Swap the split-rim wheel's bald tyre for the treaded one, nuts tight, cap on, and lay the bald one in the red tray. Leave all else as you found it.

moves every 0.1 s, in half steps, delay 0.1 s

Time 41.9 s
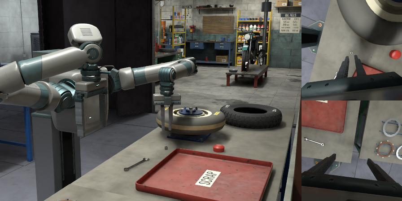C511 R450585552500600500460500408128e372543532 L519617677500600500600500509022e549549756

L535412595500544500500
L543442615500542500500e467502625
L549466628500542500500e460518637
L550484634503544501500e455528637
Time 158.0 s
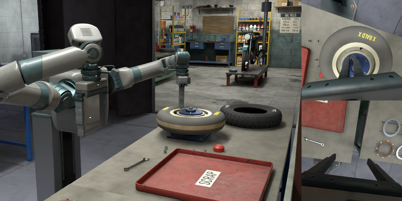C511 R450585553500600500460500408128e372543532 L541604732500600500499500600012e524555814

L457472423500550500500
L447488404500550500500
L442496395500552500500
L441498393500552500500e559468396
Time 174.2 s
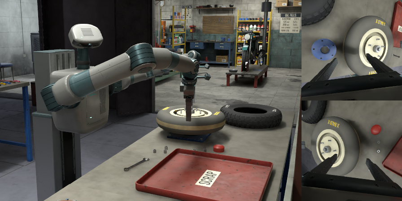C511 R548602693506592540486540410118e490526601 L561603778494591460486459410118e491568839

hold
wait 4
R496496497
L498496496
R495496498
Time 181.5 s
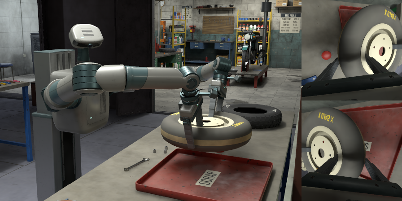C511 R544603585517591537461541418103e448537544 L571603647482591463461459418102e552564750

R490542384499506498500e487540480 L511538376501504497500
R489544386499506498500 L510540378501504497500
R489550395499506498500 L510544387501504497500
R491558420 L507554413
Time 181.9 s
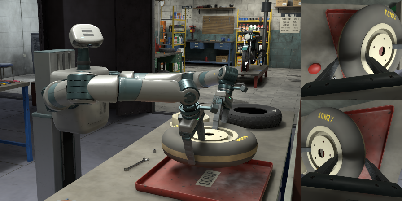C511 R543611566519591537457542420103e444544539 L573611627480591464457459420102e552567730

R495566446 L504564442500500500500
R496570475497500499500 L503568471
R498566492e516536501 L502566490
R496554500e519530502 L500552500
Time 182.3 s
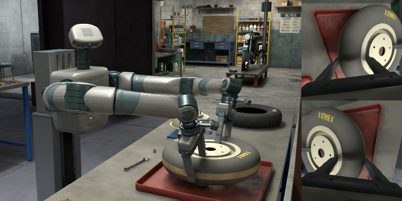C511 R542623557520591536456542421103e443551537 L574623617480591464455459421102e550572718

R496540502e515522503 L499538503
R496530505 L497526504
R496522505 L497520504
R496512505
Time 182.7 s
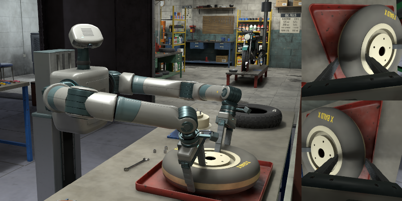C511 R542631556520591536456542421103e443555537 L574631616480591464455459421102e549577717

L498500505
hold
hold
hold
R499496503500500500500 L497498504500500500500
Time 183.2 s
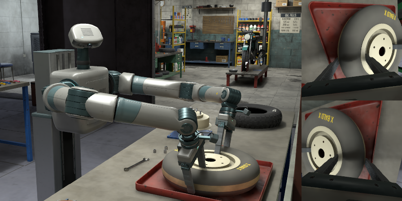C511 R542632556520591536455541421103e444555537 L574633617480591464455459421102e549578718

hold
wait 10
R499498503500500500510 L499498503500500500510
R499498503500500500508 L499498503500500500508
hold
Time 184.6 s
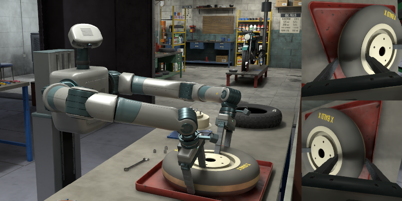C511 R542632556520591536455541421113e444556537 L574633617480591464455459421112e549579717

R495486498500498500500 L502484508
R488468490 L505462515502498499500
R484444481 L510438524
R480426474498498501500 L514422531
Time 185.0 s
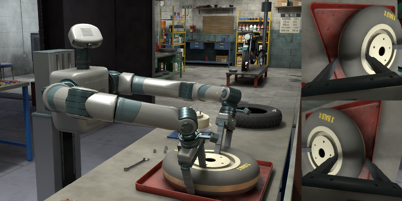C511 R542631556520591536456541420111e444555537 L575631617480591464456459420110e549578718

R479408472495500503500 L516406537502500499500
R482394478490504507500e502444513 L520390544505500497500
R489400492485512514500e517432525 L519380542514500493500
R498420514477518521500 L516376537527500486500
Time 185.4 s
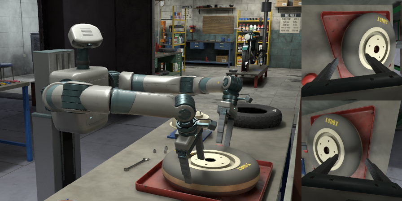C511 R539620552519592535456540420111e441550536 L577620621481592465456460420110e550570720

R508448534470522524500 L514382531536500482500
R517468547466524526460 L511390530542500476500
R525484562463526525460 L517402547542498476500
R531498579464526523470 L528410573538498478500
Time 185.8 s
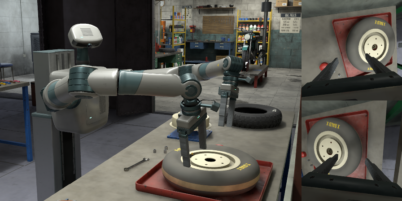C511 R540608555511597520443522421097e447538543 L580599627489597480453477415110e547554713

R536518594469520518500e594468584 L538428602530496485500
R542540604479514511500e590490575 L546448622520494490500
R540550596e576506562 L552468633
R534548579 L554480637504494498500e518484596
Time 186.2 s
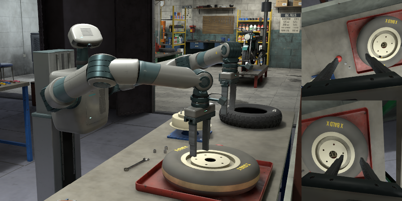C511 R545610568501600502432502426067e461532555 L585587640499600498453498412110e545543713

R521534554 L552484637502494499500e513482601
R511518530 L550484638500494500500e511486597
L548484635500494500500e506492591
L547488628500494500500
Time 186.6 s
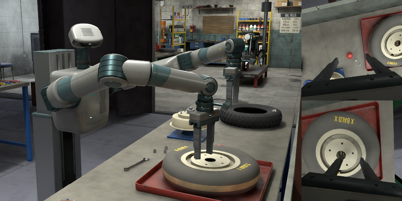C511 R550617578500600500431500427067e468533560 L594584662500600500456500410110e547540730

L541490612
R498498501 L532492589500496500500
L521492559
L510494533
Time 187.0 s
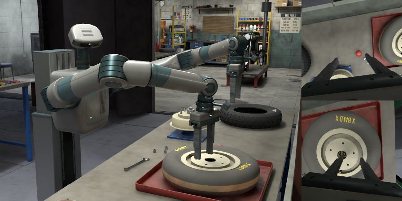C511 R550617578500600500431500427067e468533560 L602583680500600499459499409110e548539743

hold
hold
hold
R498500501
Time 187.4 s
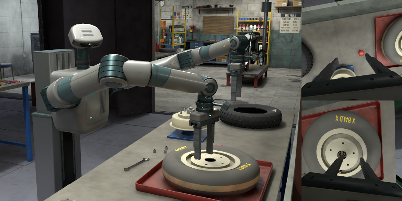C511 R550617578500600500431500427067e468533560 L603582684500600499459499409110e548539745

R497512499
R496526497
R496540497501500502500
R497546499
R497542499
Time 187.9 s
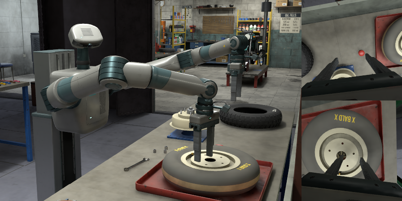C511 R550620578500600500431500427067e468535560 L603582684500600499459499409110e548539745

R498532501
R496520502
hold
hold
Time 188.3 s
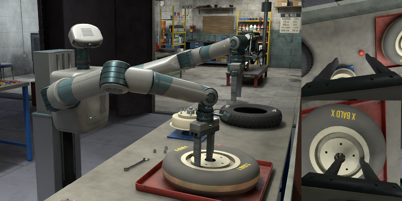C511 R550626578499600500431500427067e469538559 L603582684500600499459499409110e548539745

hold
R497498499500500500460
R497498499500500500460
R498498501500500500460
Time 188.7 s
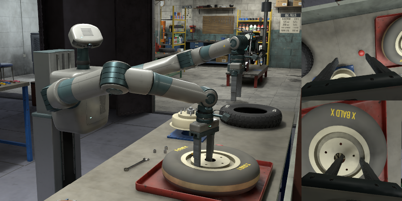C511 R550627578500600500431500427067e469538559 L603582684500600499459499409110e548539745

R498498501499500498490
R498498501499500498490
R498498501499500498490
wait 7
R499498503
hold
hold
R499484503
R499468503
R498450501
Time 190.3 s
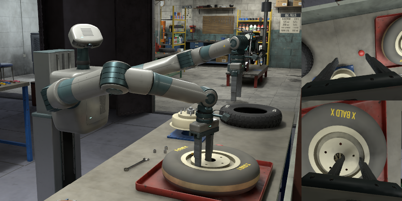C511 R550627578499600500431499427056e469538559 L603582684500600499459499409110e548539745

R498434501502498499500
R498418501504492498500e494466510
R496400502502484499500e492462511
R490386507502470499500e488456511
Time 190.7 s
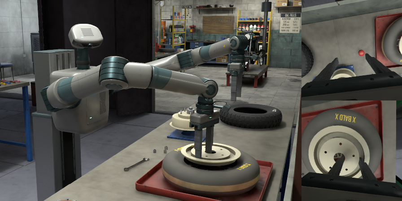C511 R550617578499600500433500426056e468535560 L603582684500600499459499409110e548539745

R480386519502460499500e483460506
R461400538501452497500e473456500
R442420554501450497500e465458493
R431444567500448500500e462466488
